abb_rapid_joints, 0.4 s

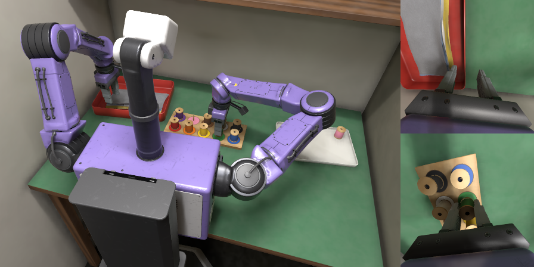R joints 115 42 65 114 77 91 135, 442 -131 855, 0 0 -100, -100 8 0, 32. L joints 162 8 -6 109 10 -62 96, 468 314 927, 0 -1 -100, -99 12 0, 48. Torso joints 635. Base. Camera -422 -210 1699, 69 12 -71, 19 -98 2
T_ROB_R: MoveAbsJ [115.0,41.8,65.2,114.3,77.3,90.5,134.7], vmax, fine, tool0;
T_ROB_R: g_MoveTo 32.4;
T_ROB_L: MoveAbsJ [162.5,8.3,-6.3,108.9,9.6,-61.8,95.8], vmax, fine, tool0;
T_ROB_L: g_MoveTo 48.0;
Set_torso [634.8];
Set_base [0.0,0.0,0.0];

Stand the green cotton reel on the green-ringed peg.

T_ROB_R: MoveAbsJ [113.9,41.7,64.7,114.4,76.6,89.3,135.5], vmax, fine, tool0;
T_ROB_R: g_MoveTo 21.6;
